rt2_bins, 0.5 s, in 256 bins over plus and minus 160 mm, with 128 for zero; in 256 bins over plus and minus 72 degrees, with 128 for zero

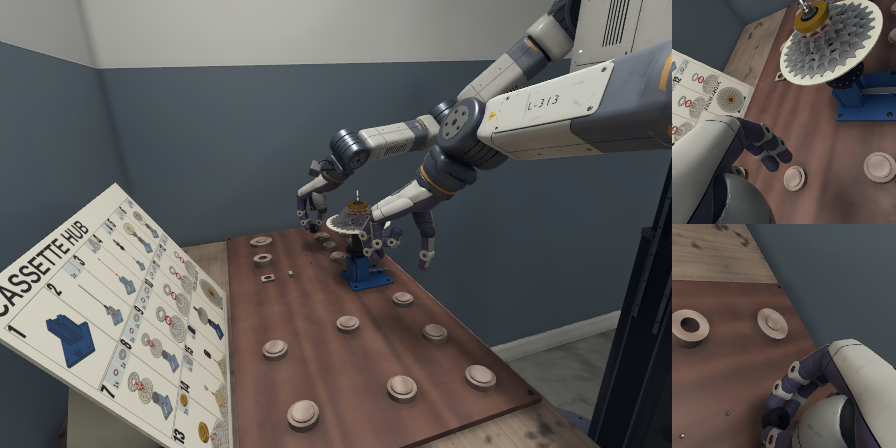R 664 -126 907, 2 -1 -100, 88 -47 2, 12, tips 15 32 125, 24 59 126, 6 60 126, -10 42 61, -21 40 55. L 462 178 963, 0 0 -100, -91 42 0, 61, tips 15 -8 124, 24 -85 125, 6 -85 125, -10 -40 66, -21 -39 60. Base. Camera 488 693 1210, 13 -93 -34, -99 -13 -5

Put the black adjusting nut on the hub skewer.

0 101 159 167 128 128 163 255 128 128 128 128 128 128 128 128 127 128 128 128 128 129 127 128 128 128 128 128 128 91 128 128 128 128 128 128 128 128 128 128 128 128 128 128 128 128 128 128
